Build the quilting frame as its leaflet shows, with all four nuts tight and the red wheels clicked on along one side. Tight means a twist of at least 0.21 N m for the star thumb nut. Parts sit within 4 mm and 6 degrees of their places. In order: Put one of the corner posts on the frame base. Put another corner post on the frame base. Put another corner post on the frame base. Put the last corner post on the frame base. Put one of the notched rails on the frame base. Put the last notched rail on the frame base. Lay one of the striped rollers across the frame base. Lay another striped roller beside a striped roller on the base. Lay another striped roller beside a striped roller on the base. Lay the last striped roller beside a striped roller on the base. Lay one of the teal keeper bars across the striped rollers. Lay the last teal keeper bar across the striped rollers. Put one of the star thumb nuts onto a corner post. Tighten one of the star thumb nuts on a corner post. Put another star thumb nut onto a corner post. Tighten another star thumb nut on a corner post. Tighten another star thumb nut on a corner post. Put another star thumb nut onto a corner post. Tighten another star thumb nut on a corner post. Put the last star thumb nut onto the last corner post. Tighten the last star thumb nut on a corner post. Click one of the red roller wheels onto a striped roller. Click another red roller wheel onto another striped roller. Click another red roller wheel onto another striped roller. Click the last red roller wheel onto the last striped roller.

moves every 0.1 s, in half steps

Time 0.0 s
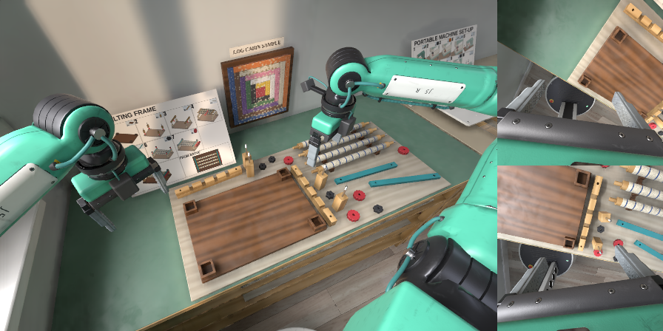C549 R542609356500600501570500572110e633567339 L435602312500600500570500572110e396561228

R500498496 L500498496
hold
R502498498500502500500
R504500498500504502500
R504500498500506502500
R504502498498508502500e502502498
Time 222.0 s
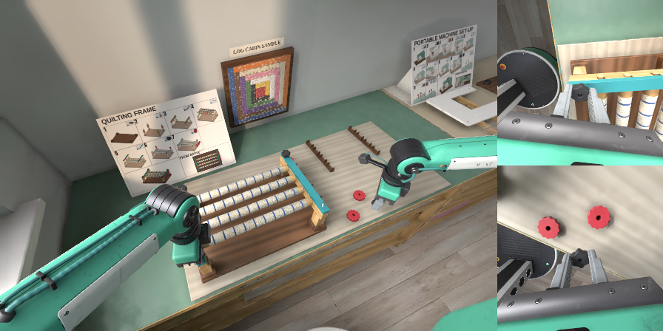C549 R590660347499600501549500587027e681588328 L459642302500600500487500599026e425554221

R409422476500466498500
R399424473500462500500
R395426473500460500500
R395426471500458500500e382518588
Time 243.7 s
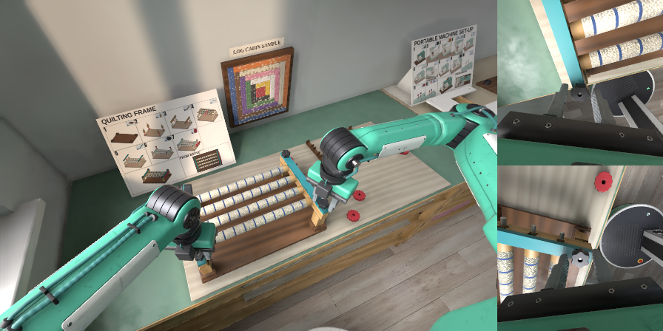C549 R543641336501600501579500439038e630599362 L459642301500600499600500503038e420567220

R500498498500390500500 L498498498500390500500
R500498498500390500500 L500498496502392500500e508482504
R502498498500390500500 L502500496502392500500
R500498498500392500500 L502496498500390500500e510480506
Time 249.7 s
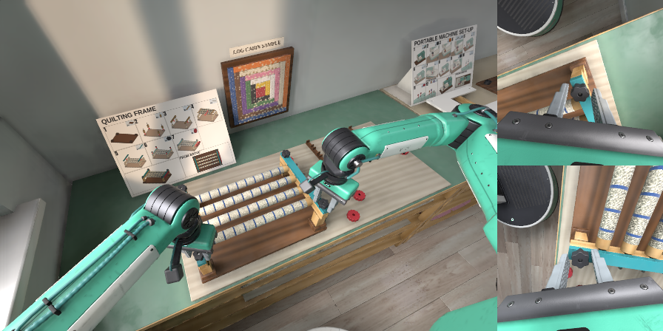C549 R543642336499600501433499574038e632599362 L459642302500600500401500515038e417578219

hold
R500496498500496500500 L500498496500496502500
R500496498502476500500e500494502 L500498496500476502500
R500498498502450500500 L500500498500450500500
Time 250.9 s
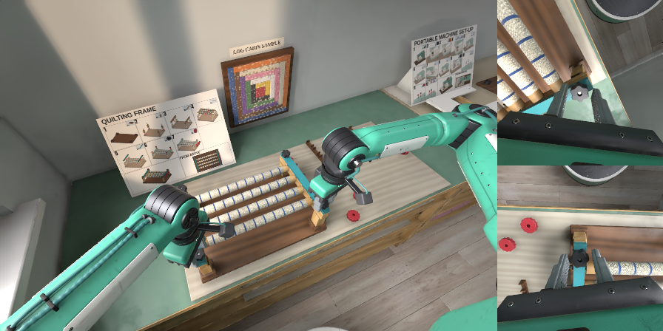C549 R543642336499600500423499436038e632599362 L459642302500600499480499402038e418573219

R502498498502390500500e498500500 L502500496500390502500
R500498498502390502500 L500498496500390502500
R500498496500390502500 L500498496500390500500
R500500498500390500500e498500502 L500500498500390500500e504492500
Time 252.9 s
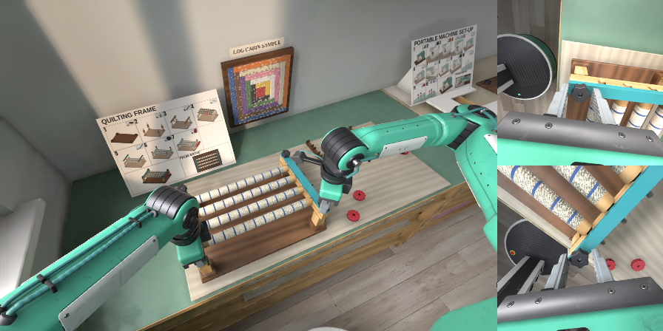C549 R544642336499600500531500595038e632600362 L459642302501600500464500593038e424556221

hold
hold
R500498498500500498462 L500498498500500500462
hold
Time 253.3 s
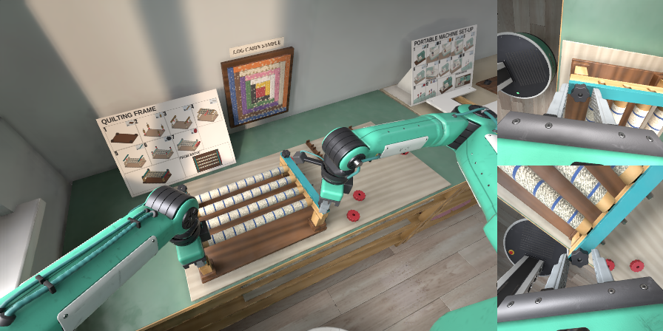C549 R544642336499600500530500595037e632600362 L459642302501600500464500593033e424556221

R500498498500500500500
hold
R500498496500514500500 L502500496500514500500e504498504
R500498496500536500500 L502500496500538500500
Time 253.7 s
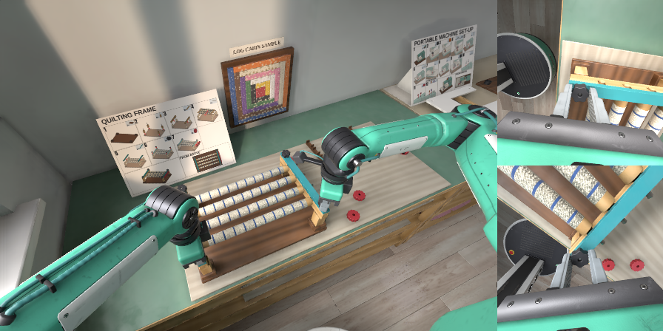C549 R544642336500600500534500594027e631600362 L459642302500600500467500594026e424555221

R500498498500564500500 L502500496500564500500
R500498498498590500500e500496500 L500500496500588500500
R500498498498604500500 L500500496500604498500
R500498496500608500500 L500500496500610498500e490526502
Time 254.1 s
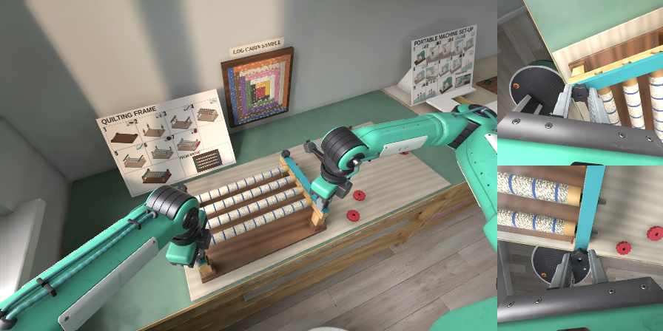C549 R544642336500600500580500559027e632599362 L459642302500600500525500597027e422559220

R500498496500610500500 L500500496500610500500
R500498496500610500500 L500500496500610500500
R500498498498610500500 L500500496500610500500e494524502
R500498498498610500500e502494500 L500500496500608500500
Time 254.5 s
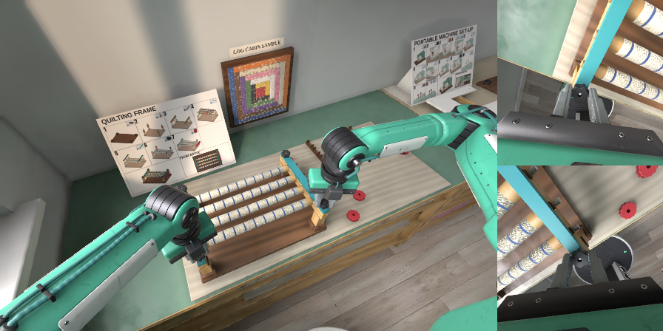C549 R544642336500600500599500484027e632600362 L459642302501600500587500549026e421564220

R500498498500610500500 L500500496500608500500
R500498496500610500500 L500500496500610500500e496522506
R500498496500610500500 L500500496498610500500
R500498498500610500500 L500500496498610500500e496518504
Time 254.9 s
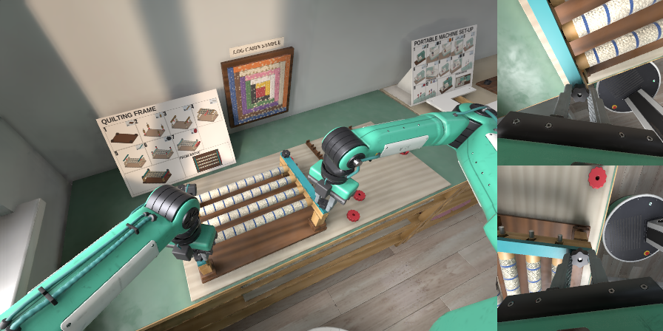C549 R544642336499600500557500418027e632599362 L459642302500600499596500472026e419568220

R500498498498610500500 L500500496500610498500
R500498498498610500500 L500500496500610498500e496520502
R500498496500610500500 L500500496500608498500
R500498496500610498500 L500500498500608500500e498514502
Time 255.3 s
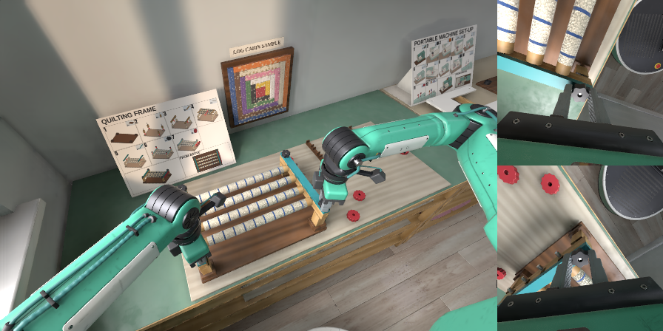C549 R544642336498600500480500402027e632599362 L459642301500600499547500412026e418571220

R500498496498610498500 L500500496500610500500
R500498498498610500500e498496500 L500500496500610500500e500514506
R500498496498608500500 L500500498498610500500
R500498496498608500500 L500500498498610500500e498516504
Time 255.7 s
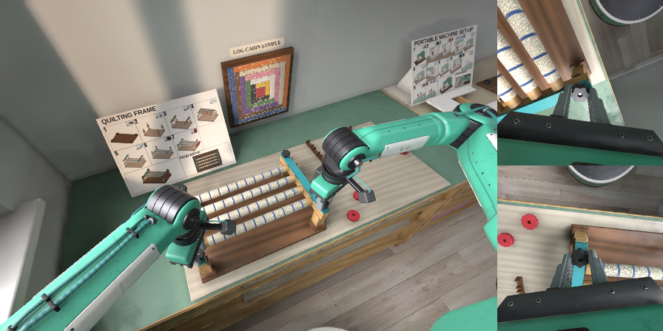C549 R544642336499600500416499446027e632599362 L459642302499600500469500405026e418574220

R500498496498610500500 L500500496498610498500
R498498496498610500500 L498500496500610498500e498512500
R498498496498610500500 L498500496500610500500
R500498496498610500500e494496500 L500500498500608500500
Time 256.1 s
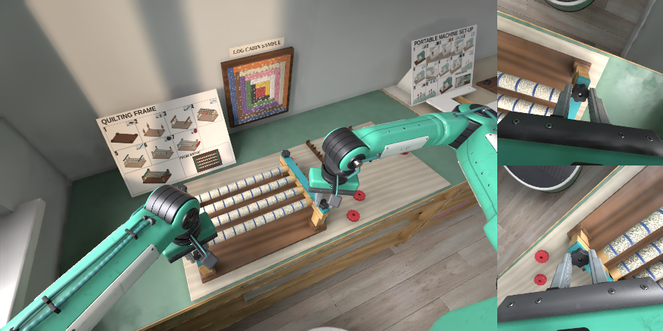C549 R544642336499600500403499523027e632599362 L459642301500600500410500456026e417577219

R500498498500600500500 L500500498500598500500
R500498498500580500500 L500500498500580500500e500506502
R500498498500552500500 L500500498500552500500
R500498498500524500500 L500500498500524500500
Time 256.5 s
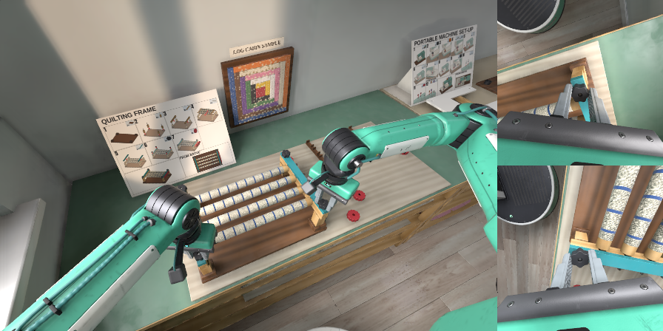C549 R544642336499600501431499573027e632599362 L459642301500600500401500512026e417578219

hold
hold
R500498498500500500511 L500500498500500500511
hold
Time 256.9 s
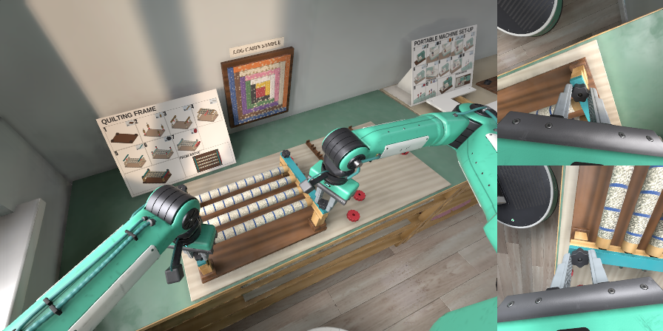C549 R544642336499600501434499575032e632599362 L459642301500600500401500515027e417578219

hold
hold
R500498496500496500500 L500496496502496500500
R500498496500474500500 L500496496502474500500
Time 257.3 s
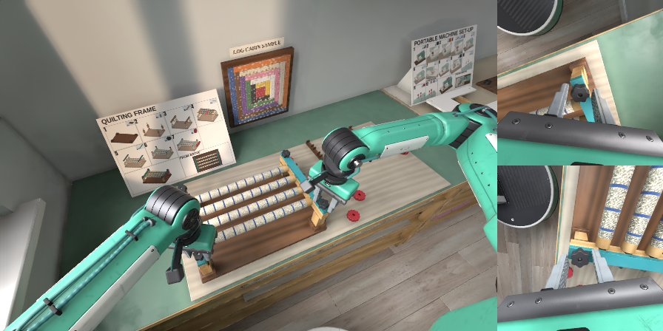C549 R544642336499600500431499573038e632599362 L459643301500600500401500513037e417578219

R500498498500450500500 L500498498500450500500
R500498498500422500500e498496502 L500500498500422500500e502494504
R500500498502402500500 L500500498500402500500
R500498498502392500500 L500498496500392500500e504488504
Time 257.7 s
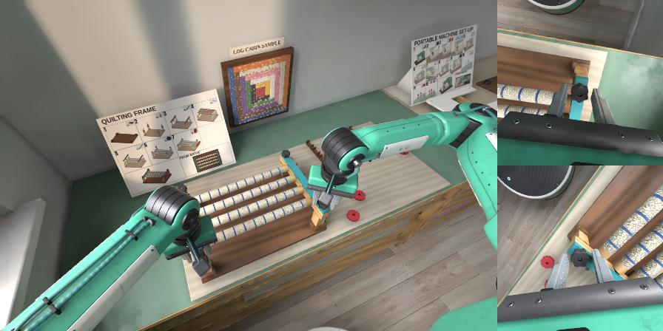C549 R544642336499600500402499521038e632599362 L459643301500600500411500454037e417577219

R500498496502390500500 L500498496500390500500
R500498498500390500500 L500496498500388502500e504488504
R500498498500390500500 L500498498500388500500
R500498498502390500500 L502498498500390500500e504484502
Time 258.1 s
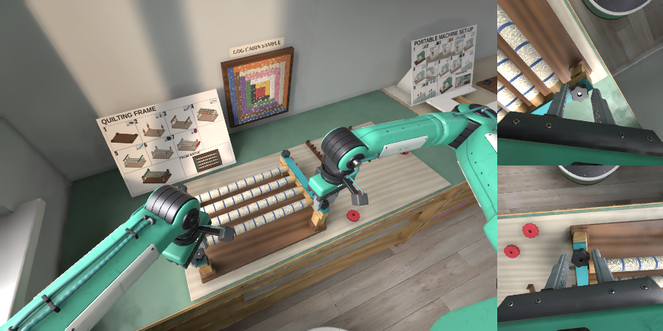C549 R544642336499600500417500444038e632599362 L459643301500600500472500404037e417575219

R500498496502390500500 L500498498500390500500
R500498496500390500500e500498502 L500498498500390500500
R500498498500390500500 L500500498500390500500e504490504
R500498498502392500500 L500498496500390500500
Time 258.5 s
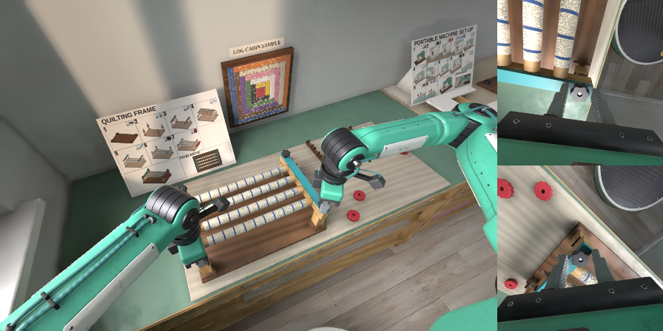C549 R543642336500600501483500402038e631599362 L459643302500600500550500413037e418572219

R500498498502392500500 L500496496500390500500e504484502
R500500498500390500500 L500500496500390500500
R500498498500390500500 L500498498500390500500e506486504
R500498498500390500500 L500498498500390500500
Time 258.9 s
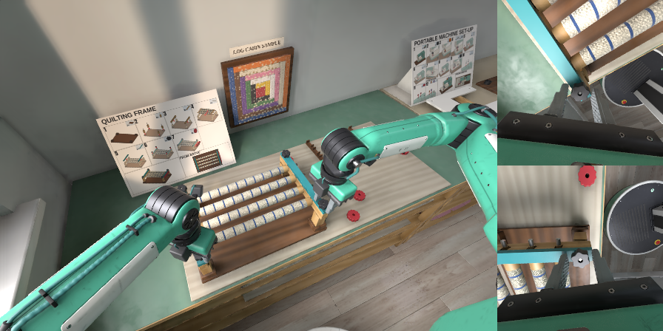C549 R544642336499600501558501419038e631599362 L459643301500600500597500476037e419568220

R500498498500390500500 L500498498500390500500e508484506
R500498498500390500500 L500500498500390500500
R500498496502390500500 L500498498500390500500e508482504
R500498496502390500500 L502498496500390500500
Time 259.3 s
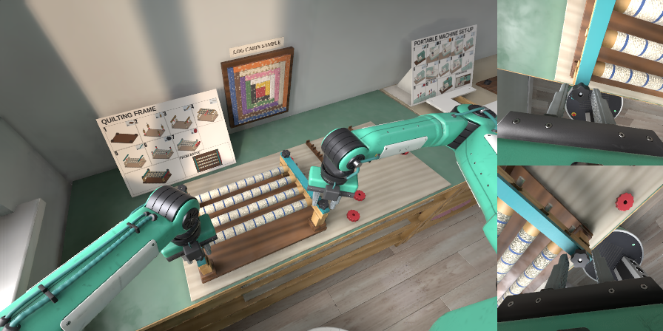C549 R544642336499600501599501486038e631600362 L459643302500600500585500553037e420565220

R500498498500390500500e498498500 L502498498500390500500
R500498498500390500500 L500498498500390500500
R500498498502390500500 L500498498500388500500e510480504
R500498496502390500500e500500502 L500500496500388500500
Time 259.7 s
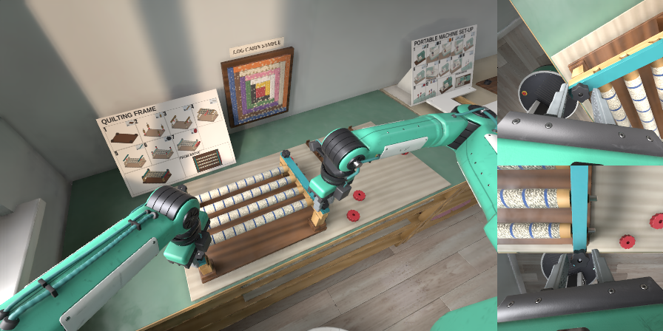C549 R544642336499600501579500561038e632600362 L459643301500600500520500598037e422560221

R500496498500394500500 L500498498500394500500
R500498498500410500500 L500498496500410500500
R500500498500434500500 L500498496500432500500
R500498498502464500500 L500498498500462502500e506490504
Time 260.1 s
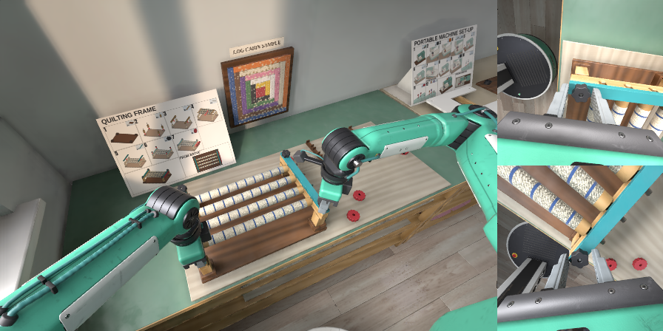C549 R543642336499600500532500595038e632600362 L459643301500600500462501592037e424557221

R500496498502486500500 L500498498
hold
hold
R500498496500502500462 L500498496502500500463
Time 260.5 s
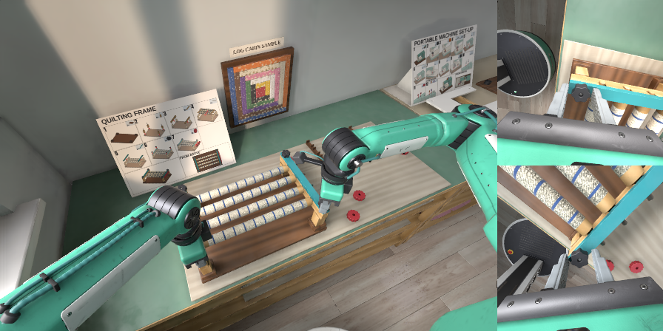C549 R543642336499600501529500596037e632600362 L459643301500600500460500591036e424556221

hold
R500498498
L500498498
R500498498500504500500 L500498498500504500500
R500498498500524500500 L500498498500524500500
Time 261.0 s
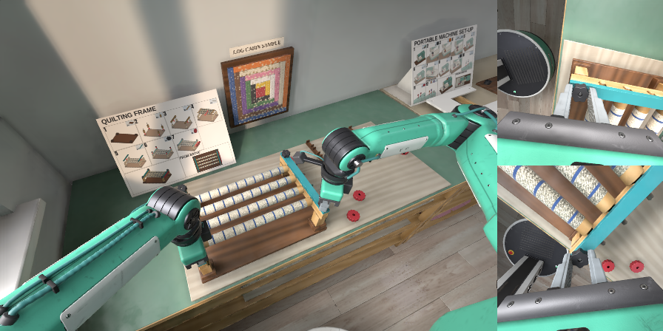C549 R543642336499600501531500595025e632600362 L459643301500600500460500592025e424556221

R500498498500548500500 L500498498500550500500
R500498498500574500500 L500498498500576498500e492518500
R500498498498594500500 L500498498500594498500
R500498498498604500500e498496502 L500498496500604500500e492522500
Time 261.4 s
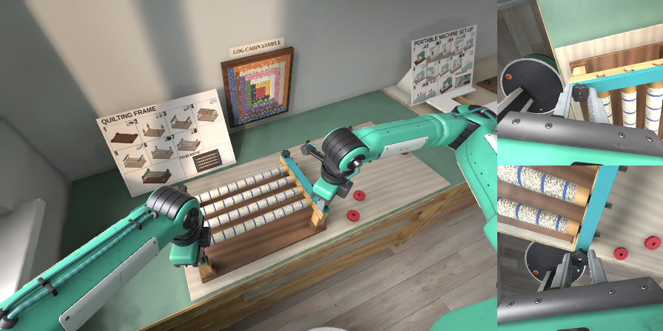C549 R543642336499600501572500569025e632600362 L459643301500600500510500600025e423559221

R500498496500606500500 L502498496500606500500
R500498496500606500500 L502498496500606498500e492524502
R500498496500606502500 L500498496498606498500
R500498496498606502500 L500498496498606498500
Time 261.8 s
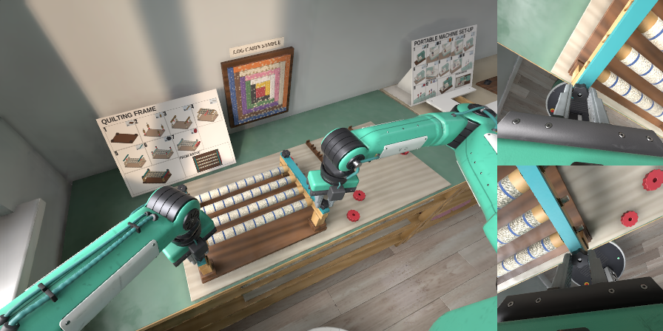C549 R544642336500600501600500499025e631599362 L459643302500600500577500564025e421563220

R500498498498604502500 L502498496498606500500e496520504
R498498498500604502500 L502498496500606500500
R498498498500606502500e498496500 L500498496498606500500e496516502
R498498498500606502500 L500498496498606498500
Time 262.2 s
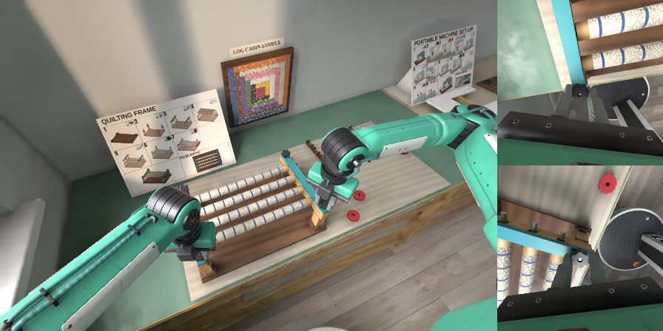C549 R544642336500600500571500430025e631599362 L459643302499600500600501492025e419567220

R498498498500606502500 L500498496498606498500e498514504
R500498498500606502500 L500498496498606500500
R500498498502606502500 L500498496498606500500
R500498498502606500500e498498500 L500498496498606500500e498518504
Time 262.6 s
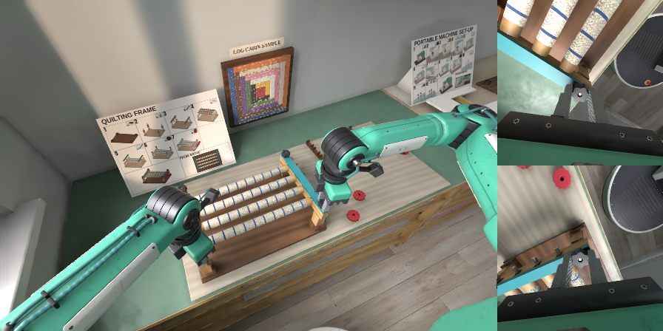C549 R544642336499600500502500400025e632600362 L459643302500600500566500425025e418571219

R498498498500606500500 L500498496498606500500
R498500498500606500500 L500498496498606500500e500512506
R500500498502606500500 L500498496498606500500
R500500498502606500500 L500498496498606500500e498512502
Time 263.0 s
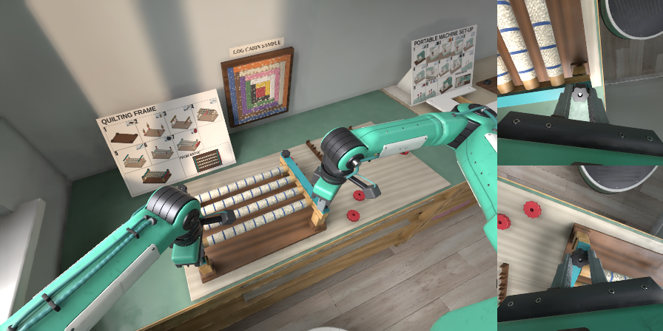C549 R543642336500600500431500427025e631599362 L459643302500600500495500400025e418574219

R500500498500606500500 L500498496498600500500
R500500498500606500500e498498500 L500498496498578500500
R500500498500602500500 L500498496498556500500
R500500498500580500500 L500498496500544500500
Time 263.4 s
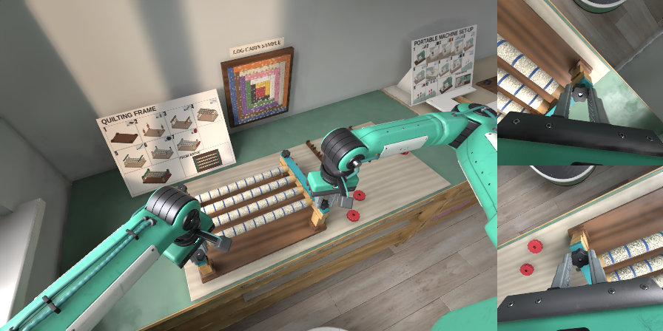C549 R543642336499600501400499495025e631599362 L459643301500600500441500419025e417575219

R500500498500556500500 L500498496500542500500
R500498498500542500500 L500498496500542500500
R500498498500538500500 L500498496500540500500
R500498498500530500500 L500498498500528500500
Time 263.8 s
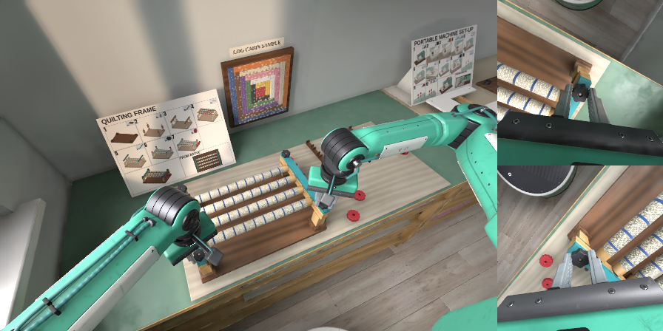C549 R543642336500600500404499529025e631599362 L459643301500600500420500439025e417577219

R500498498500520502500 L500498498500516500500e504496504
R500498498500516502500e500494500 L500498498500512500500
R500498498500514500500 L500498496500512500500
R500498498500514500500 L500498496500510500500
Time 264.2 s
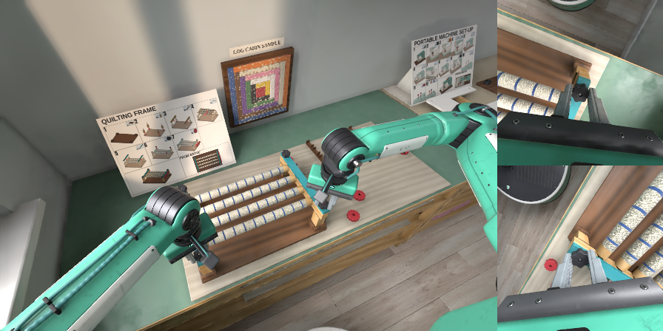C549 R543642336499600500409499541025e632599362 L459643301500600500416500446025e417576219

R500498498500514500500 L500498496500510502500
R500498498500512500500
R500498498500510500500
R500498498500510500500
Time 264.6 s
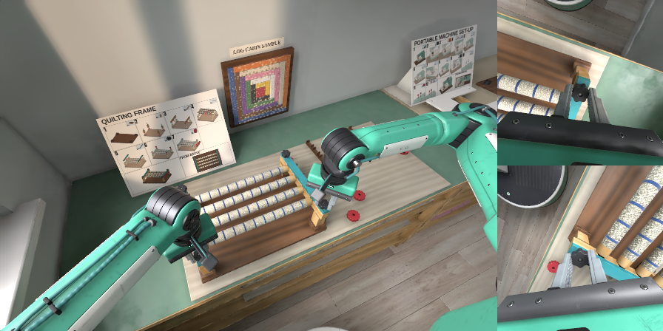C549 R543642336499600500412499548025e632599362 L459643301500600500414500449025e417576219

R500498498500510500500
R500498498500510500500
R500498498500508500500
R500498498500506500500
